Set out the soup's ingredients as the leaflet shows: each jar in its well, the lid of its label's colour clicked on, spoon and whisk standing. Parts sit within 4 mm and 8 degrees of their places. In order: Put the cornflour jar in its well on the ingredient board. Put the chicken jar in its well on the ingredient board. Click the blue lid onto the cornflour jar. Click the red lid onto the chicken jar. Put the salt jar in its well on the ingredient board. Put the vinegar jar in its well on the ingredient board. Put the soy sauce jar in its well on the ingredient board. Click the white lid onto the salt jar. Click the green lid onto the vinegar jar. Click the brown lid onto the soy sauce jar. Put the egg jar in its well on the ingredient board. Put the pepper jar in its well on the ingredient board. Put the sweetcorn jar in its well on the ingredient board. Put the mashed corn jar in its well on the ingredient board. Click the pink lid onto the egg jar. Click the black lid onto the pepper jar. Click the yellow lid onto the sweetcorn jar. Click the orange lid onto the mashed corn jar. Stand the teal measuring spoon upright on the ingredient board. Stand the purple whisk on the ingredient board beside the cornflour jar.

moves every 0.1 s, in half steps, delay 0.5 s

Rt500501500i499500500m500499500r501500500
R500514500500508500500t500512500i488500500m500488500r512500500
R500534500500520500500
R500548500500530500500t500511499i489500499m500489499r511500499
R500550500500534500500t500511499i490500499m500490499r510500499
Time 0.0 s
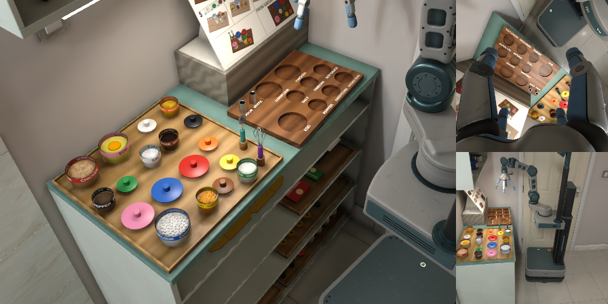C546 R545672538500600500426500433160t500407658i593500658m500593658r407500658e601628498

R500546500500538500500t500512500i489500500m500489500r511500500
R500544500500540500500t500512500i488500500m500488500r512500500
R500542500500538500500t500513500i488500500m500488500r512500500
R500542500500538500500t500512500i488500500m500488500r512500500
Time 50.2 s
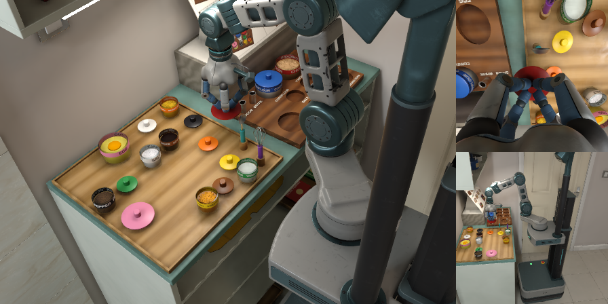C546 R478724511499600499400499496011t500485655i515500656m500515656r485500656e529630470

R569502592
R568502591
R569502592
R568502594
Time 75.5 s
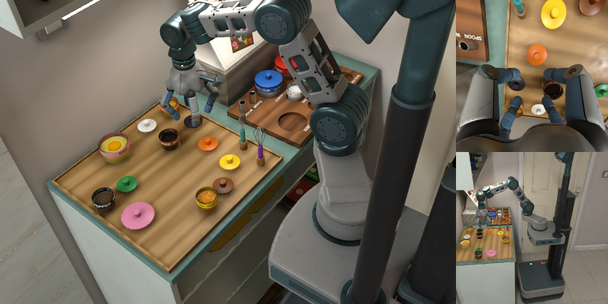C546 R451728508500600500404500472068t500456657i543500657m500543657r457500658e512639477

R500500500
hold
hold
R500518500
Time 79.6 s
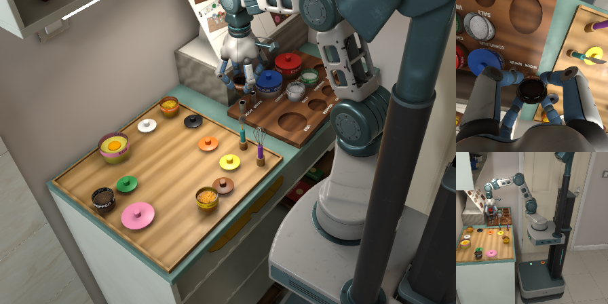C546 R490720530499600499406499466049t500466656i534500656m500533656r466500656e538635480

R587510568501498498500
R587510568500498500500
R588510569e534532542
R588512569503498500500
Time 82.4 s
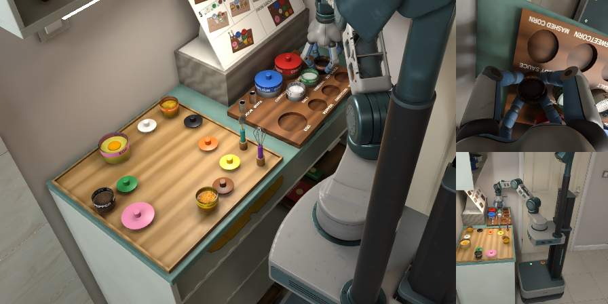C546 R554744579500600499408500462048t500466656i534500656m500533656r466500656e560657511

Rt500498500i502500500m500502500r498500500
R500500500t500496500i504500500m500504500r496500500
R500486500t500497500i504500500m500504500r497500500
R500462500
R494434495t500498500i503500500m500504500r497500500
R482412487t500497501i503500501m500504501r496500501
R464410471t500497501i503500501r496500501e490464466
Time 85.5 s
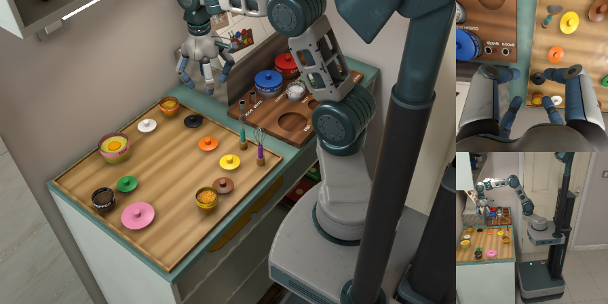C546 R463714524501600499402501480067t500457657i543500658m500543657r457500657e519637481

R400544502500504503500
R416548501
R447548501
R478536504
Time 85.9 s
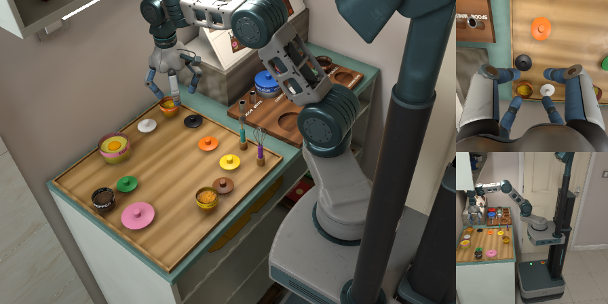C546 R443720523501600499401501484067t500457657i543500658m500543657r457500657e500646485

R495518504
R497504500502500501500
hold
hold
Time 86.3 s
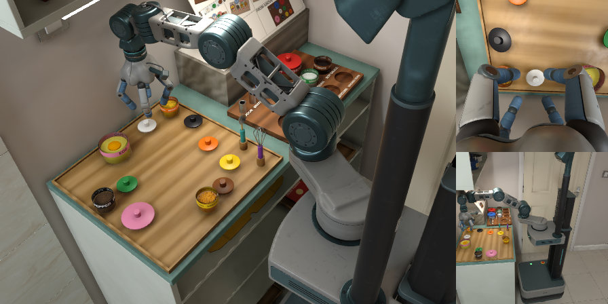C546 R421729523500600499401500486067t500457657i543500658m500543657r457500657e481660487

R500516503
R500534503
R502544501
R500540500
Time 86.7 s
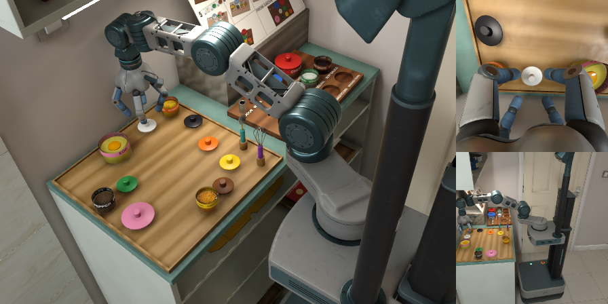C546 R417735523500600499401500487067t500457657i543500658m500543657r457500657e478663487

R500530500
R500524500
R500514500
hold
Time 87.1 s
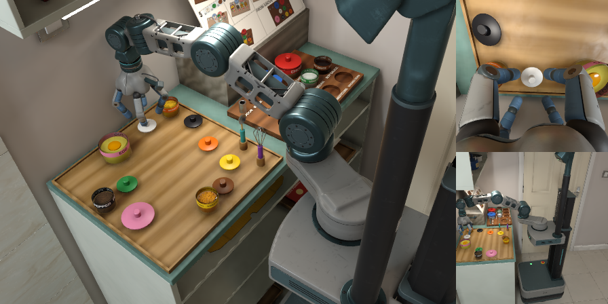C546 R416738523500600500401500487067t500457657i543500658m500543657r457500657e478664487

R500500500
hold
hold
Rt500511500i488500500m500488500r512500500
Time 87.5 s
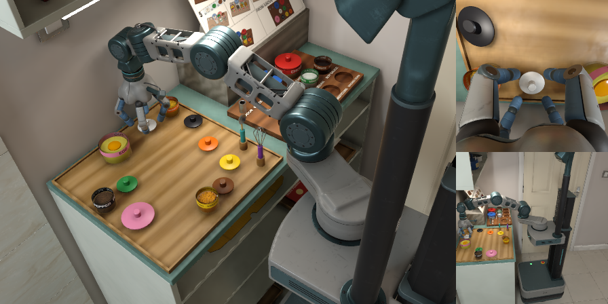C546 R416745523500600500401500487067t500457657i543500658m500543657r457500657e477666488

hold
Rt500511500i488500500m500488500r512500500
Rt500511500i487500500m500488500r512500500
Rt500511500i488500500m500488500r512500500
Rt500511500i487500500m500488500r512500500
Rt500504500i498500499m500497499r503500499
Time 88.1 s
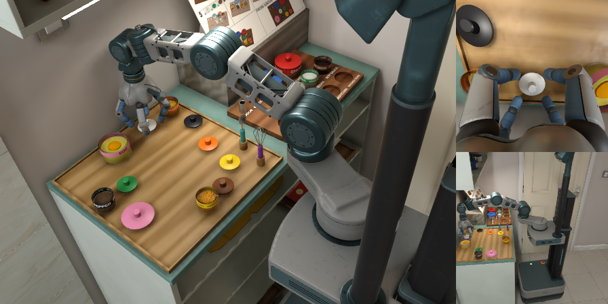C546 R416746523500600500401500487063t500459657i541500658m500541658r459500657e477666488

Rt500507497i487500495m500488495r512500495
Rt500504500i496500500m500495500r505500500
Rm500497501r502500501
Rt500501499i495500497m500496498r505500498
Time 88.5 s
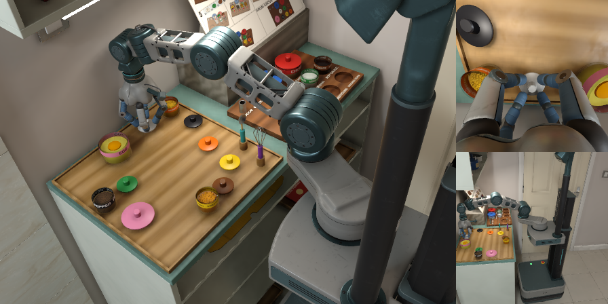C546 R416746523500600500401500487032t500475657i525500658m500526658r474500658e477666488

Rt500512492i479500486m500480487r520500487
Rt500519487i468500477m500469478r531500478
Rm500470479r530500478
R502484501t500520487i466500475m500467475r533500475
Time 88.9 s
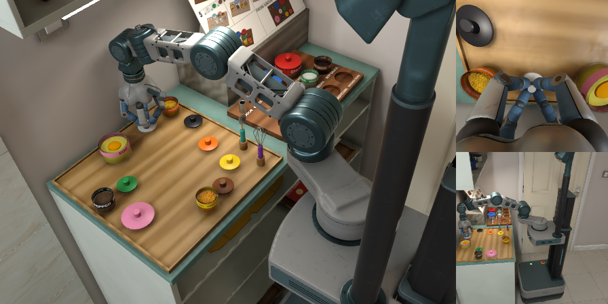C546 R416746523500600500401500487015t500483656i516500656m500517656r483500656e477666488

R504462501t500521487i466500474m500467474r534500474
R523440499i465500473
R550428499
R576432501e573442498
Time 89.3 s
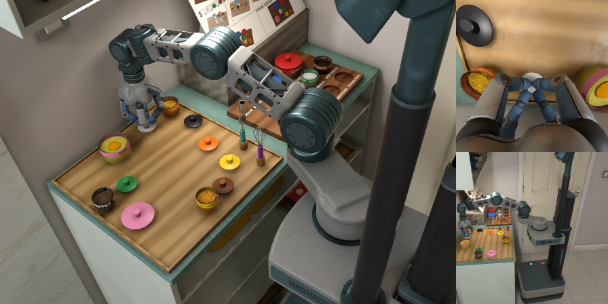C546 R416746523500600500401500487011t500484655i515500656m500515655r484500656e477666488

R595450502
R608470501
R612482499
R613486500
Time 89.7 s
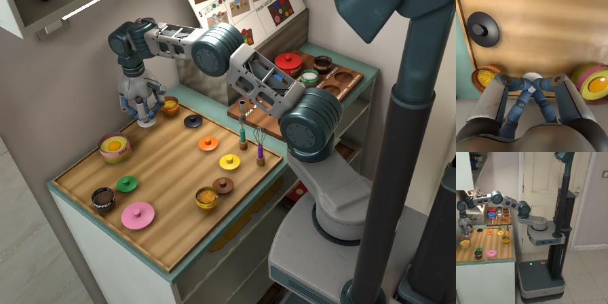C546 R418739523500600500401500486011t500485655i515500655m500515655r485500655e480662487

R613488500
R612488502
R611488504
R611490506
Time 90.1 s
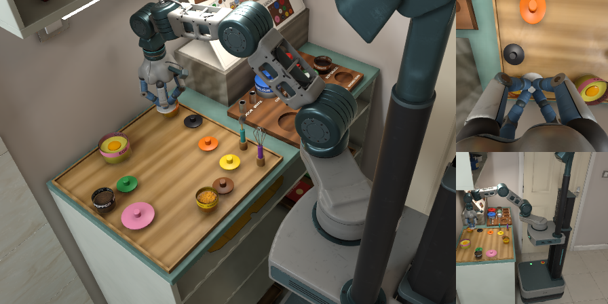C546 R437728524499600500401499487011t500485655i515500655m500514655r485500655e497649486

R612494512
R610498518
R608500524
R608504529
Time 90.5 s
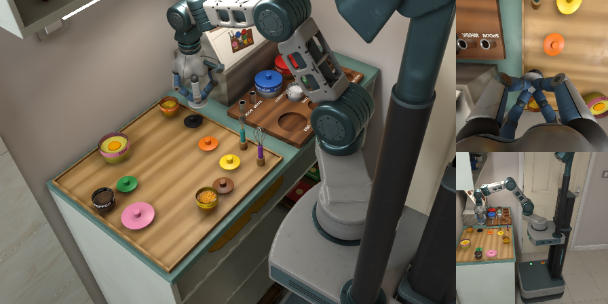C546 R457726524499600500401499487011t500485655i515500655m500514655r485500655e517640483

R606506535
R604510541e551504508
R600514545e547508514
R597518550t500520488m500466474r534500473e539510518
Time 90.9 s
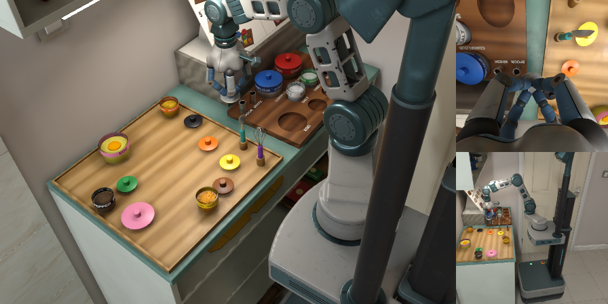C546 R483724526499600500401499487011t500485655i515500655m500514655r485500655e534635480

R593520555e532512523
R581522549e528514526
R562522537
R536518521
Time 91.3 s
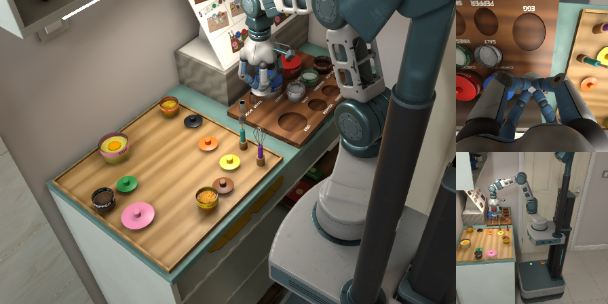C546 R506726534499600500401499486011t500485655i515500655m500514655r485500655e546634480

hold
hold
hold
hold
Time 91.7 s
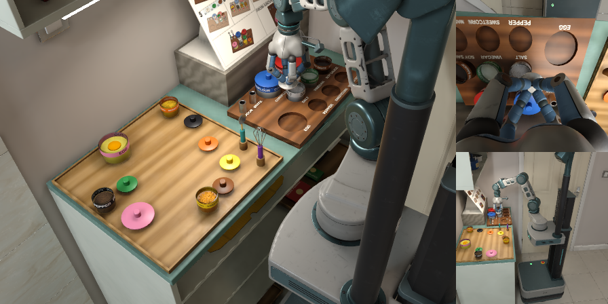C546 R525730544499600499401499486011t500485655i515500655m500514655r485500655e553636485

R500506500
R498512499
R498516499
R498518499
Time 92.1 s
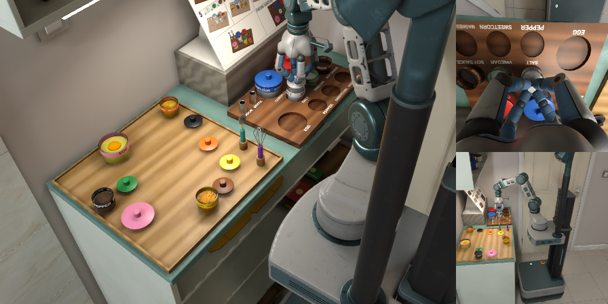C546 R530732547500600499401499487011t500485655i515500655m500514655r485500655e555637487

R500520500
R500520500
R500518500
R500522500
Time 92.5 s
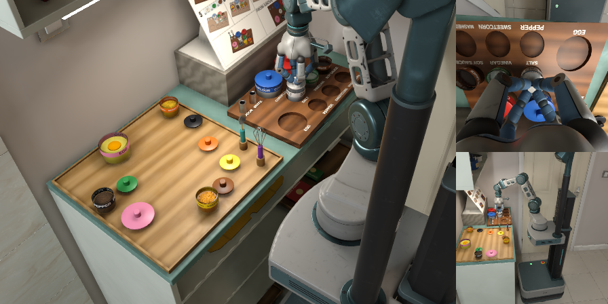C546 R530733547500600500401500487011t500485655i515500655m500514655r485500655e555638487

Rt500521487i466500474m500467475r534500475
hold
hold
R500514500t500511494i481500489m500482489r518500489
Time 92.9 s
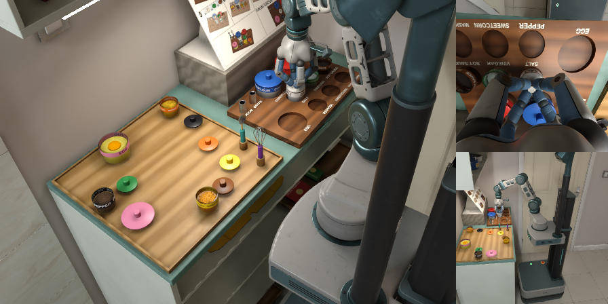C546 R530736547500600500401500487011t500485655i515500655m500514655r485500655e554638488

R500506500t500500501i500500501m500499500r500500499
R500504500t500498500i502500500m500502500r498500500
R500498500t500496500i504500500m500504500r496500500
R497478498t500493500i508500500m500508500r493500501
R492452494t500490501i510500500m500510501r491500501
R476428485t500494502i508500501r493500502
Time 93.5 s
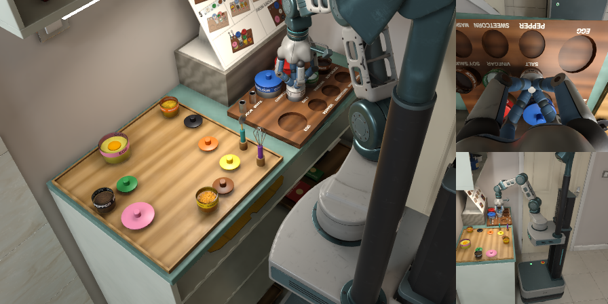C546 R530736547499600500401499487011t500484655i515500655m500515655r485500655e554638488

R460420473m500504501
R436434459t500499501i502500501m500502501
R421456448
R411482443r499500500
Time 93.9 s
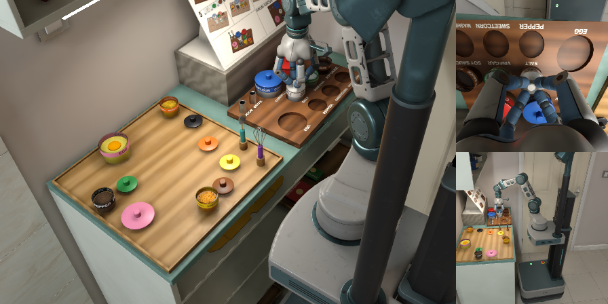C546 R529735547500600499401500487020t500480655i519500656m500519655r480500655e554638487

R410498440
R409506439
R409510439
R409512439
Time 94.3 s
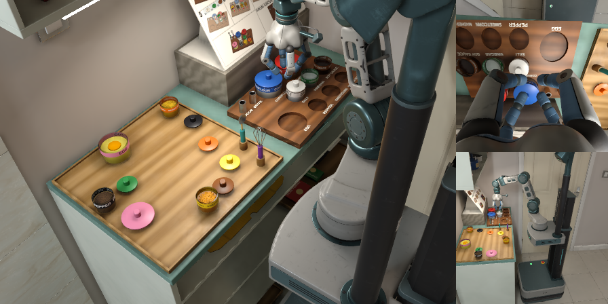C546 R519719540500600500401500487035t500473657i527500657m500527657r473500657e553633480

R410512440
R410510440e460508498
R410512440
R410512440
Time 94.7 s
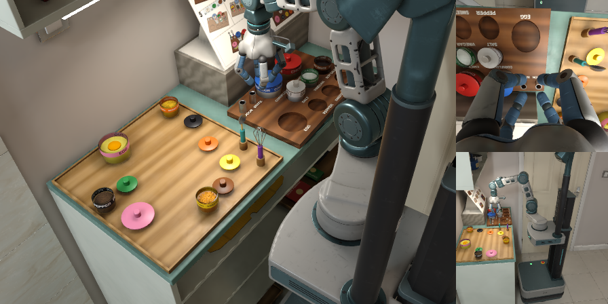C546 R500718527500600500401500487035t500473657i527500657m500527657r473500657e546632475

R409510439
R409510439
R410512440
R409512442
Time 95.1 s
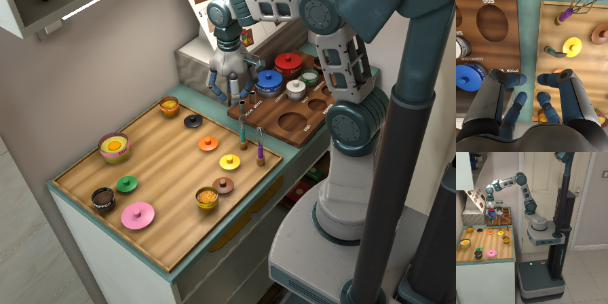C546 R481721514500600500401500487035t500473657i527500657m500527657r472500657e537632474

R410512440
R410510440
R410510440
R409512439
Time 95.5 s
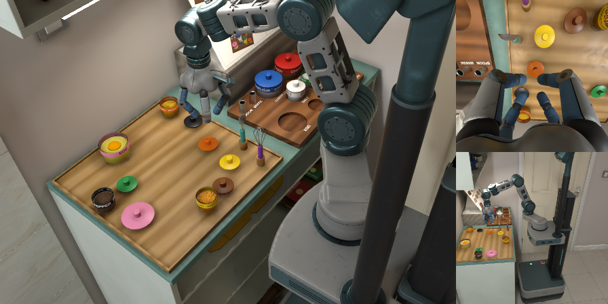C546 R465723503500600500401500487035t500473657i527500657m500527657r472500657e525634473

R410512440
R410510440
R410510440e428534477
R413514442
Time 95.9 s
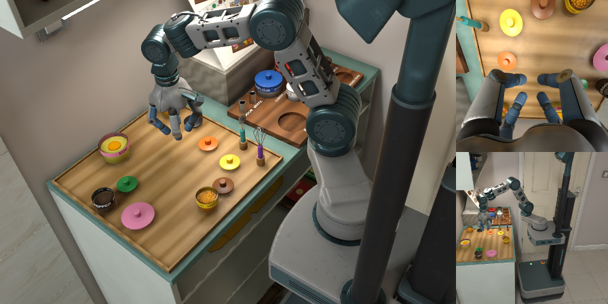C546 R446725490500600500401500487035t500473657i527500657m500527657r472500657e511637470

R424520448
R447530464
R471536482
R489526495
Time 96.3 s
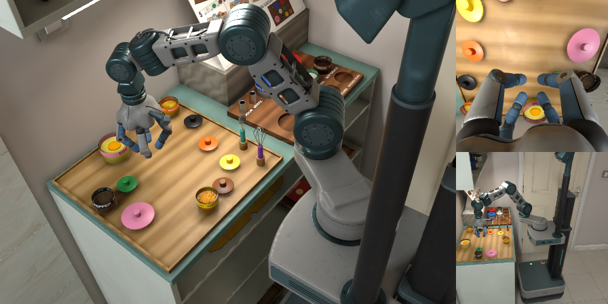C546 R427727478500600500401500487035t500473657i527500657m500527657r472500657e494641466

hold
hold
hold
hold
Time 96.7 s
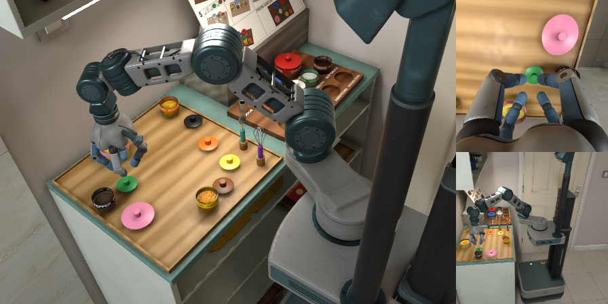C546 R410733467501600500401501487035t500473657i527500657m500527657r472500657e480648461

R500516500
R500534500
R500542500
R500540500
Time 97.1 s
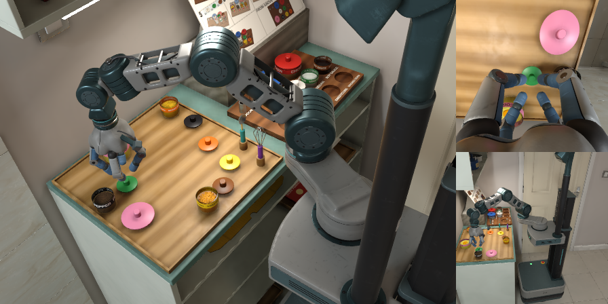C546 R409735466500600500401500487035t500473657i527500657m500527657r472500657e479650461

R502534501
R502524501
R500512500
hold
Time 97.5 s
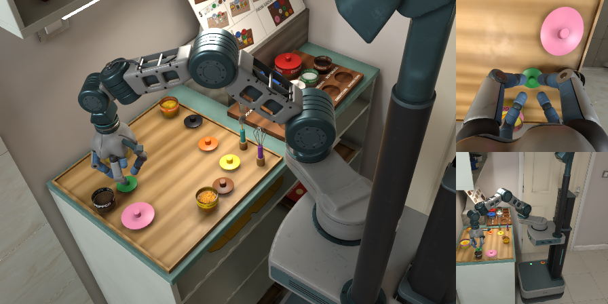C546 R409740466500600500401500487035t500473657i527500657m500527657r472500657e478651461

hold
R500500500
hold
Rt500511500i489500500m500489500r511500500
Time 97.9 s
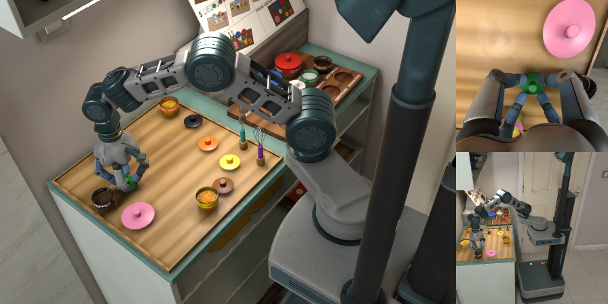C546 R410746466500600500401500487035t500473657i527500657m500527657r472500657e476653461

Rr512500500
Rt500505500i495500500m500495500r506500500
Rt500507497i489500495m500488495r512500495
Rt500502500i497500500m500497500r503500500
Rt500508497i488500495m500488495r512500495
Rt500515491i477500486m500477486r524500486
Rt500520487i469500479m500469479r531500478
